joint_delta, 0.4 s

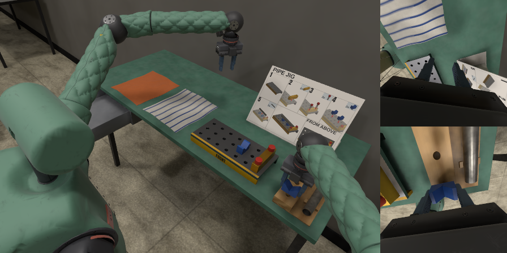R joints 112 47 -109 107 103 -83 41, 754 -215 939, 0 0 -100, 28 -96 0, 56. L joints 127 44 -117 82 115 -93 108, 861 347 1130, 0 0 -100, 96 -27 0, 46. Torso joints 515. Base. Camera 141 -471 1665, 42 64 -64, 85 -52 4

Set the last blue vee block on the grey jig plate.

R549483518479552456520490 B500500500
